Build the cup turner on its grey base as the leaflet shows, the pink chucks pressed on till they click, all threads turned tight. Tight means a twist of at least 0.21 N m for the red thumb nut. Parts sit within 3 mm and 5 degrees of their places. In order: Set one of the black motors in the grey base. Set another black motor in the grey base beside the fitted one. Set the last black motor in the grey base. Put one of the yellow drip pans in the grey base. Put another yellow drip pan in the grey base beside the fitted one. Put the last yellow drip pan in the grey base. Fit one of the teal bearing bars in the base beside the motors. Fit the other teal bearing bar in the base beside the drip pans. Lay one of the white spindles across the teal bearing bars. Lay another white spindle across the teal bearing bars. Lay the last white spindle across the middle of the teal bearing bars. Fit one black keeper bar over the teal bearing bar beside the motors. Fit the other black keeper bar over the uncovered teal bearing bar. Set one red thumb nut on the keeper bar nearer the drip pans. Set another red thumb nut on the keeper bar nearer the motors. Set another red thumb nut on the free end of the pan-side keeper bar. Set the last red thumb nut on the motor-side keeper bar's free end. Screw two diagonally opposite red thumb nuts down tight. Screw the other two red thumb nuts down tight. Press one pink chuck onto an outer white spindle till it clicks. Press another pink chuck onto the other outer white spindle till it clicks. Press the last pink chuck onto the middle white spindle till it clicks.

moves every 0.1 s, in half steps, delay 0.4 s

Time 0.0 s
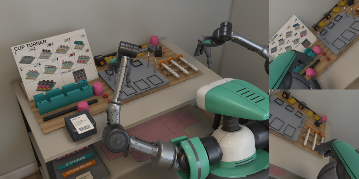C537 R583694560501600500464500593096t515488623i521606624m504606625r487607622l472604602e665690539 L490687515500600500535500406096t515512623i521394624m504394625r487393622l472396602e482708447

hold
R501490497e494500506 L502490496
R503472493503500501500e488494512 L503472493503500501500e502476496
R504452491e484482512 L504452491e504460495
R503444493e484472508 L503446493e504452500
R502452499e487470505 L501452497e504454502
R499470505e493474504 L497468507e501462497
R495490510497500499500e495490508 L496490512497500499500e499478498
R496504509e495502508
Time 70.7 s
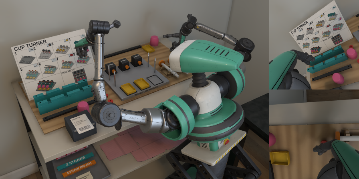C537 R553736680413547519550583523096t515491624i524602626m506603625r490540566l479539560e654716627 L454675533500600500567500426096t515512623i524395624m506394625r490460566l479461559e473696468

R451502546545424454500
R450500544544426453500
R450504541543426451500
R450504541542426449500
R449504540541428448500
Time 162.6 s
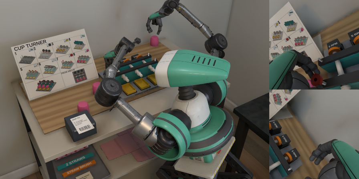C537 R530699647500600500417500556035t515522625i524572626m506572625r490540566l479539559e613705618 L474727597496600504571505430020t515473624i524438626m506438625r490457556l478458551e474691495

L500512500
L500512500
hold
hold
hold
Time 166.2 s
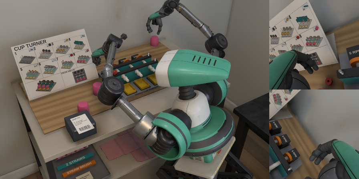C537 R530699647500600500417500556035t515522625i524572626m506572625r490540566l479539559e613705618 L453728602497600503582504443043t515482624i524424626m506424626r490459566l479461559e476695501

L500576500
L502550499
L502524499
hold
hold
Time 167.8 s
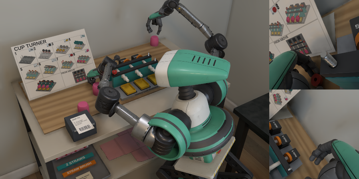C537 R530699647500600500417500556035t515522625i524572626m506572625r490540566l479539559e613705618 L447761604496600503585505447025t515475625i524435626m506434626r490459566l479461559e472708503

Lt501485496i499506498m500505497r500500497l500500497
Lt501484496i499507498m500506498l501500497
Li498508498m500507498r500500497
L498484501t501485496i498508497r500500497l501499498
L498454501l500500498
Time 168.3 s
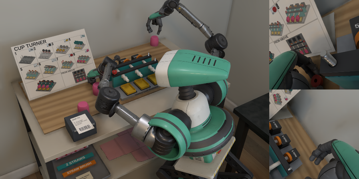C537 R530699647500600500417500556035t515522625i524572626m506572625r490540566l479539559e613705618 L447761604496600503585505447021t515474624i524438626m506438625r490459565l478461559e471709503

L501422502r499500497l500500498e512466500
L507404500l500500498e517456501
L520398507500506500500m499507497r500499497l500499498
L539396519500514500500
L560404530500522500500
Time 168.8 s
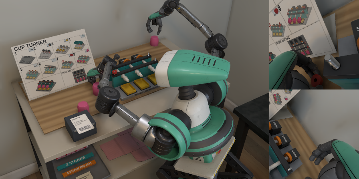C537 R530699647500600500417500556035t515522625i524572626m506572625r490540566l479539559e613705618 L447753604496600503585505447020t515473624i524438625m507438625r490460560l479460554e472705503

L578414540500528500500r500499499l500499499e537484534
L574442537500526500500
L551484527499518498500
L526512512r499499499
L508514505
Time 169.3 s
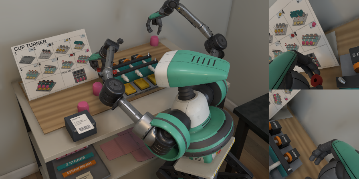C537 R530699647500600500417500556035t515522625i524572626m506572625r490540566l479539559e613705618 L456731608496600503578505438020t515473624i524438625m506438625r490459557l479459552e480697507

hold
hold
hold
L502504499501502502500
L500510500
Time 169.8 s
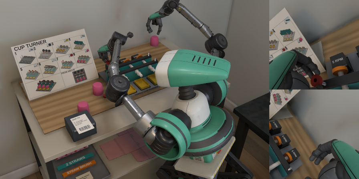C537 R530699647500600500417500556035t515522625i524572626m506572625r490540566l479539559e613705618 L465728613497600503571504430020t515473624i524438625m506438625r490457556l478458551e482698510

L500512500
L500510500
L502510499
L502508499
L500506500
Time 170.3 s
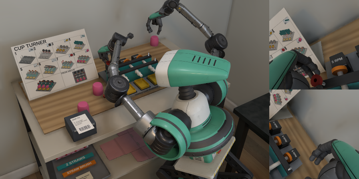C537 R530699647500600500417500556035t515522625i524572626m506572625r490540566l479539559e613705618 L465729613496600504571505430020t515473624i524438625m506438625r490457556l478458551e481699509

hold
hold
hold
L502510499
L502520499
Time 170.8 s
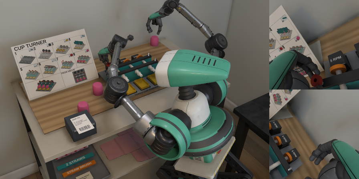C537 R530699647500600500417500556035t515522625i524572626m506572625r490540566l479539559e613705618 L465731613497600504571505430020t515473624i524438625m506438625r490457556l478458551e481700509

L499520498
L500508500
hold
hold
hold
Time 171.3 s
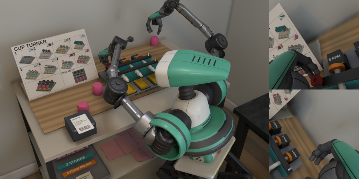C537 R530699647500600500417500556035t515522625i524572626m506572625r490540566l479539559e613705618 L465734613496600504571505430020t515473624i524438625m506438625r490457556l478458551e480701509

Lt500492498i499504499m500503499
Lt500499500i500501500m500501500
Lt500501500i500499500m500499500
Lt500502500i500498500m500498500
Lt500502500i500498500m500498500
Lt500502500i500497500m500497500
Lt500507500i500491500m500490500r500501502l500501502
Li500490500m500490500r500502506l501503503
Ll501502505
Lm501497500l500501503
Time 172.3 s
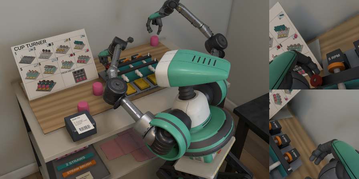C537 R530699647500600500417500556035t515522625i524572626m506572625r490540566l479539559e613705618 L465735613497600504571505430026t515476624i524435626m506435625r490457556l478458551e480701509

Lr500500502l500500502
Lr500500502l500500502
Lr500500502l501500502
Lr500500502
L501486497r500500502l501500502
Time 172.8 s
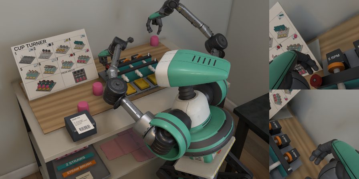C537 R530699647500600500417500556035t515522625i524572626m506572625r490540566l479539559e613705618 L465734613497600504571505430043t515482624i524425626m507424626r490459563l478461557e480701509

L501464497
L502446499l500500501
L502442499
L500454500
hold
L500494500
hold
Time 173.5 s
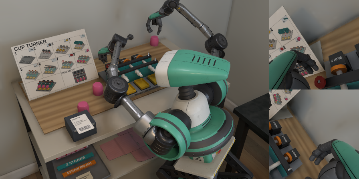C537 R530699647500600500417500556035t515522625i524572626m506572625r490540566l479539559e613705618 L465727613497600504571505430043t515482624i524425626m507424626r490459566l479461560e482698510

hold
B500499499
B500493489
B500481472
B499468454
B499460443
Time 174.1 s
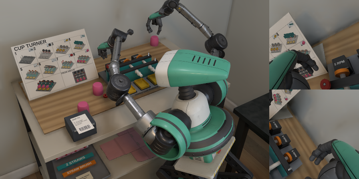C537 R530699647500600500417500556035t515522625i524572626m506572625r490540566l479539559e613705618 L465723613497600504571505429043t515482624i524425626m507424626r490459566l478461560e483697510

B499458441
B499464448
B499476464
B500490484
hold
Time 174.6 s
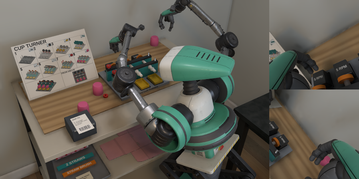C537 R559700663500600500425500566035t515522625i524572626m506572625r490540566l479539559e642705623 L491723638497600504561505421043t515482624i524425626m507424626r490459566l478461560e497697537

hold
hold
hold
hold
hold
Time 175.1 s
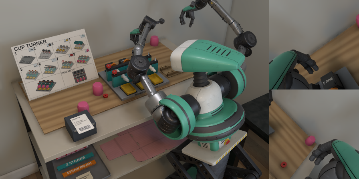C537 R578699670500600500431500572035t515522625i524572626m506572625r490540566l479539559e653705624 L508723651497600504554505416043t515482624i524425626m507424626r490459566l478461560e503697547

hold
hold
hold
L500500496500498500500i500499500
L489500481500488500500
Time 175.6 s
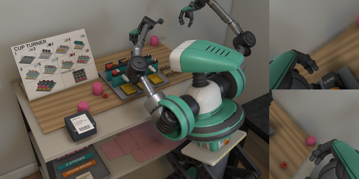C537 R578699671500600500431500572035t515522625i524572626m506572625r490540566l479539559e654705624 L508723651497600504554505416043t515482624i524425626m507424626r490459566l478461560e504697547

L475500462500476500500
L459502436500460500500
L447504415500446500500
L439504402500436500500e453480449
L435504395500432500500e459476448
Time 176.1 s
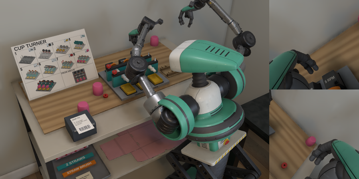C537 R578699671500600500431500572035t515522625i524572626m506572625r490540566l479539559e653705624 L506723648497600504560505421043t515482624i524424626m507424626r490459566l478461560e500696545

L432504391497432499500e463482450
L431504392497430499500e466490455
L431506392497430499500e476478452
L433506393497430499500e489456443
L432504391497430499500e500446442
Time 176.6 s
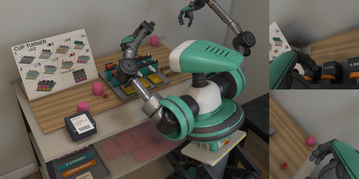C537 R578699671500600500431500572035t515522625i524572626m506572625r490540566l479539559e653705624 L490724624495600503592506462043t515482624i524424626m507424626r490459566l478461560e489692532

L432504391497430499500e504450444
L431506392497430499500e495472449
L434512397497434499500e482494455
L445538416497446499500e473514463
L461564439498460501500e471524475
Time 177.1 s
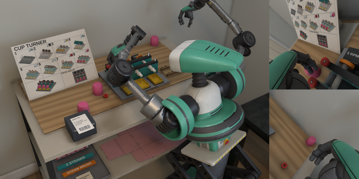C537 R578699670500600500431500572035t515522625i524572626m506572625r490540566l479539559e653705624 L475726600495600500599505515043t515482624i524424626m507424626r490459566l478461560e485683518

L480588467498478501500e474532492
L493592488e480530502
L499584498e486526508
L500568500
L500540500
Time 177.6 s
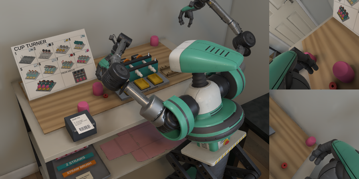C537 R578699670500600500431500572035t515522625i524572626m506572625r490540566l479539559e653705624 L462735579495600498582505557043t515482624i524424626m507424626r490459566l478461560e479686510

hold
hold
L502498499
hold
L502510499t500495500i500506500m500506500
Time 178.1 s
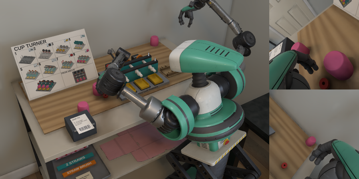C537 R578699670500600500431500572035t515522625i524572626m506572625r490540566l479539559e653705624 L461752579495600497581506558043t515482624i524424626m507424626r490459566l478461560e477690512

L502530499501498497500
L502544499t500495500i500506500m500506500
L499544498t500496500i500506500m500506500
L499530498t500496500i500506500m500506500
Lt500496500i500506500m500506500
L502502499t500495500i500506500m500506500
